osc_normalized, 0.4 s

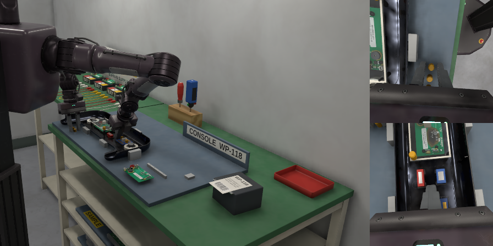R 375 -225 34, 31 41 -86, 81 -59 0, 0. L 386 -10 30, -12 -16 -98, -80 59 0, 24. Base. Camera -1026 -920 664, 90 26 -34, 29 -96 4

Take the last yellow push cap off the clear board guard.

[0.000, 0.000, 0.000, 0.000, 0.000, 0.000, 1.00, 0.002, -0.017, 0.224, 0.000, 0.000, 0.000, 0.57, 0.000, 0.000, 0.000]
